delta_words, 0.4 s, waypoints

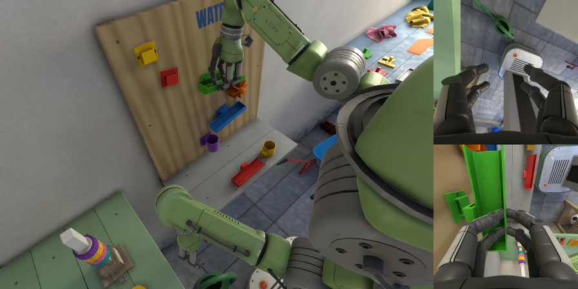R -3 423 610, -17 98 -6, 65 7 -76, 0, tips 19 -6 145, 18 6 146, -18 6 145, -18 -6 145. L -77 712 207, 16 98 -7, 50 -2 86, 60, tips 19 38 146, 18 -38 146, -18 -38 146, -18 38 147. Base. Camera 1559, -4 76 65, 100 5 0

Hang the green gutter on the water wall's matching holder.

R left 20 up 4 away 26 tipnear 2 cw 1 tipright 2t500531478i500456464m500459467r500542465 L up 1 close 1t500499500i500500500m500500500r500500500 B500500500
